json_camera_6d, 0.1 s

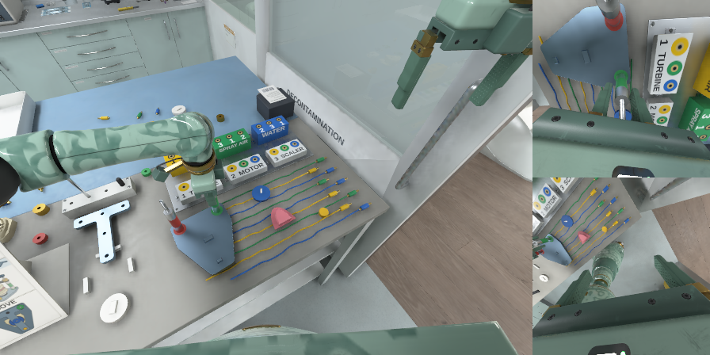R 253 -117 329, 0 63 78, 100 -5 4, 110. L -143 46 594, 0 61 79, -22 -77 60, 32. Base. Head -4 51. Camera 591, 0 -62 -78
{"right": {"position": [0.253, -0.117, 0.329], "rotation": [-0.064, -0.778, 0.625, 0.998, -0.050, 0.040], "gripper": 0.110}, "left": {"position": [-0.143, 0.046, 0.594], "rotation": [-0.976, 0.170, -0.138, -0.219, -0.771, 0.599], "gripper": 0.032}, "base": [0.000, 0.000, 0.000], "head": [-0.064, 0.897]}

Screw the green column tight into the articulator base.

{"right": {"position": [0.253, -0.117, 0.329], "rotation": [-0.064, -0.778, 0.625, 0.998, -0.050, 0.040], "gripper": 0.110}, "left": {"position": [-0.142, 0.045, 0.595], "rotation": [-0.865, 0.391, -0.315, -0.502, -0.683, 0.530], "gripper": 0.032}, "base": [0.000, 0.000, 0.000], "head": [-0.064, 0.897]}
